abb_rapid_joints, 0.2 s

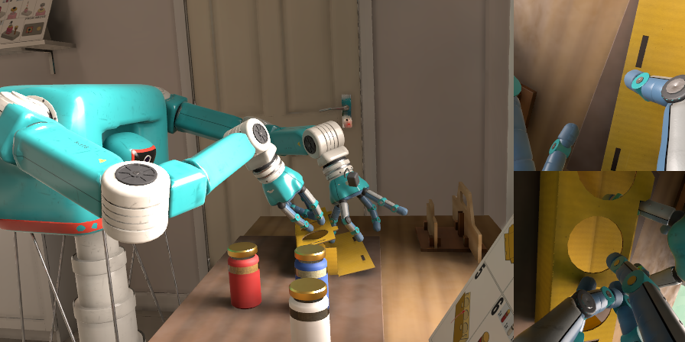R joints 63 34 -55 105 -133 75 -82, 524 -45 97, 47 33 -82, 84 -44 31, 0, tips 0 18 113, 18 0 130, 0 22 130, -14 0 130. L joints 75 12 -53 55 -130 70 -64, 639 -3 60, 41 -20 -89, -45 -89 -1, 60, tips 0 37 123, 93 0 111, 0 -36 123, -94 0 109. Torso joints 367. Base. Camera 659 -994 364, -24 96 -16, 97 23 -7
T_ROB_R: MoveAbsJ [63.1,34.5,-55.4,105.3,-132.6,75.3,-81.6], vmax, fine, tool0;
T_ROB_R: g_MoveTo 0.0;
T_ROB_R: Set_thumb [0.0,17.5,113.1];
T_ROB_R: Set_index [17.9,0.0,130.3];
T_ROB_R: Set_middle [0.0,21.7,130.5];
T_ROB_R: Set_ring [-13.6,0.0,129.6];
T_ROB_L: MoveAbsJ [74.6,11.7,-53.2,54.8,-129.6,70.0,-64.3], vmax, fine, tool0;
T_ROB_L: g_MoveTo 59.7;
T_ROB_L: Set_thumb [0.0,36.8,123.5];
T_ROB_L: Set_index [93.3,0.0,111.2];
T_ROB_L: Set_middle [0.0,-36.3,123.1];
T_ROB_L: Set_ring [-93.9,0.0,109.4];
Set_torso [366.9];
Set_base [0.0,0.0,0.0];

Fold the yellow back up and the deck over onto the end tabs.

T_ROB_R: MoveAbsJ [62.7,34.0,-55.8,103.8,-132.9,74.2,-82.2], vmax, fine, tool0;
T_ROB_R: Set_thumb [0.0,20.8,110.2];
T_ROB_R: Set_index [18.3,0.0,130.4];
T_ROB_R: Set_middle [0.0,20.7,130.5];
T_ROB_R: Set_ring [-16.5,0.0,130.0];
T_ROB_L: MoveAbsJ [73.0,14.3,-51.0,58.1,-134.0,63.1,-64.4], vmax, fine, tool0;
T_ROB_L: Set_index [96.4,0.0,108.1];
T_ROB_L: Set_middle [0.0,-36.7,123.7];
T_ROB_L: Set_ring [-95.6,0.0,109.1];
Set_base [0.1,0.0,0.0];
